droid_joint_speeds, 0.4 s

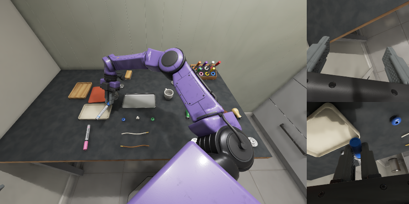R joints 109 22 48 60 128 90 52, 591 -126 921, -23 44 -87, -88 -47 0, 16. L joints 152 96 40 128 63 82 -65, 474 327 995, 50 -23 -83, -85 -28 -43, 94. Torso joints 702. Base. Head -40 50. Camera 109 -48 1414, 49 -41 -77, -64 -77 0

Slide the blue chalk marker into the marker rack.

[0.11, 0.07, -0.01, 0.09, -0.02, 0.06, 0.01, 1.00, 0.00, 0.02, 0.01, 0.00, -0.01, 0.01, -0.01, 0.00, 0.000, 0.000, 0.000, 0.002, 0.00, 0.00]
